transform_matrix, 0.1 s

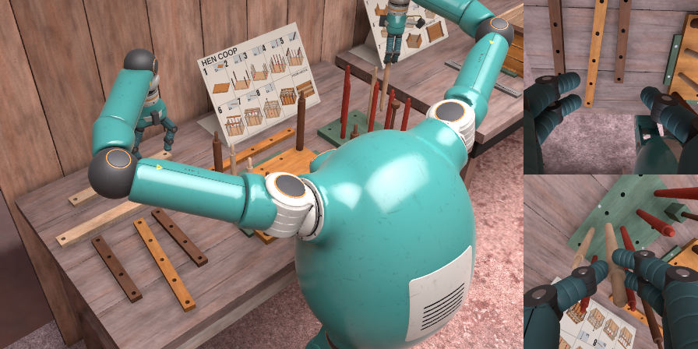R 457 -455 309, 0 1 -100, -79 61 0, 4, tips 0 -10 144, 12 9 145, -12 14 146. L 415 343 323, 0 1 -100, 9 -100 -1, 56, tips 0 37 146, 12 -36 147, -12 -36 147. Base. Camera -633 702 1179, 64 -41 -65, -54 -84 -1
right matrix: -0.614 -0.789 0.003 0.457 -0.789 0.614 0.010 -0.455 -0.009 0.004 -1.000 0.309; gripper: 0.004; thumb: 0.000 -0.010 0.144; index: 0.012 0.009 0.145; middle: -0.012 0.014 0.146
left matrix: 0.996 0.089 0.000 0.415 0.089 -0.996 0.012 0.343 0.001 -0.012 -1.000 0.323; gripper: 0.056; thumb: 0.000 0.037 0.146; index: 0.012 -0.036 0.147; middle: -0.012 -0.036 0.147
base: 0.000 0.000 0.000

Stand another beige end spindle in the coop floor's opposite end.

right matrix: -0.614 -0.789 -0.004 0.489 -0.789 0.614 0.003 -0.426 0.000 0.005 -1.000 0.316; gripper: 0.000; thumb: 0.000 -0.002 0.141; index: 0.012 0.006 0.144; middle: -0.012 0.005 0.143
left matrix: 0.996 0.089 0.001 0.415 0.089 -0.996 0.011 0.343 0.002 -0.010 -1.000 0.324; gripper: 0.055
